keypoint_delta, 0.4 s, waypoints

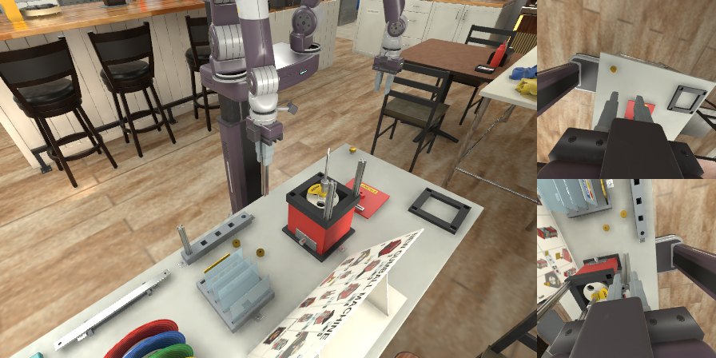R -22 470 652, -1 100 -1, -67 0 74, 15. L 435 451 1074, 0 100 0, 72 0 -69, 30. Base. Camera 772, -2 64 77, 100 2 0

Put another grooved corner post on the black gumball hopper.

R624431551492499512511499489 L500500500500500500500500500 B500500500
